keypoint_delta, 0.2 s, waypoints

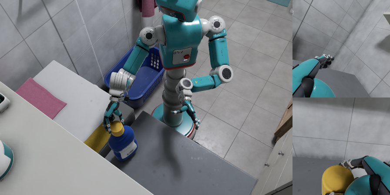R -151 807 376, 37 71 -60, -85 0 -52, 43, tips 7 10 82, 15 64 84, 2 62 83, -7 29 37, -14 28 33. L 92 863 417, -58 3 -81, -81 0 59, 63, tips 10 25 69, 14 -88 70, 3 -88 71, -8 -89 68, -21 -84 53. Camera 1085, -5 85 52, 100 6 0

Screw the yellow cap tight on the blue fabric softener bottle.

R471503502487500492513500509t508537483i498486501m502478495r501500501l500499500 L499500501502500498503500500t500500500i500500500m500500499r500500500l500500500
